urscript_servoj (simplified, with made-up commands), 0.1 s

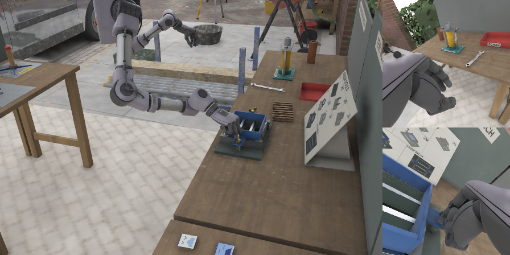R joints -23 41 97 -21 -49 84, 397 -581 79, 23 -25 -94, 65 -68 34, 0, tips 21 44 80, 20 45 124, 5 43 74, -11 40 66, -27 38 59. L joints -2 22 130 20 -80 41, 470 302 211, 17 -34 -93, -95 -32 -5, 20, tips 16 -30 124, 22 -65 125, 5 -64 126, -12 -65 122, -32 -65 109. Torso joints 577. Base. Camera -119 -1809 890, 22 84 -50, 96 -27 -3
right: servoj([-0.4032, 0.7207, 1.7011, -0.3744, -0.8523, 1.4709])
right: rq_move(255)
right: set_thumb([0.021, 0.044, 0.080])
right: set_index([0.020, 0.045, 0.124])
right: set_middle([0.005, 0.043, 0.074])
right: set_ring([-0.011, 0.040, 0.066])
right: set_little([-0.027, 0.038, 0.059])
left: servoj([-0.0325, 0.3863, 2.2681, 0.3414, -1.4009, 0.7139])
left: rq_move(202)
left: set_thumb([0.016, -0.030, 0.124])
left: set_index([0.022, -0.065, 0.125])
left: set_middle([0.005, -0.064, 0.126])
left: set_ring([-0.012, -0.065, 0.122])
left: set_little([-0.032, -0.065, 0.109])
set_torso([0.577])
set_base([0.000, 0.000, 0.0000])

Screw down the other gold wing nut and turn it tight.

right: servoj([-0.3213, 0.7101, 1.6304, -0.3375, -0.8222, 1.4059])
right: set_thumb([0.021, 0.044, 0.081])
right: set_index([0.021, 0.047, 0.125])
right: set_middle([0.005, 0.043, 0.075])
right: set_ring([-0.011, 0.040, 0.067])
right: set_little([-0.027, 0.038, 0.060])
left: servoj([-0.0320, 0.3838, 2.2678, 0.3410, -1.4013, 0.7127])
left: set_thumb([0.015, -0.029, 0.125])
left: set_middle([0.005, -0.065, 0.126])
left: set_ring([-0.013, -0.065, 0.122])
set_base([0.000, 0.000, 0.0003])
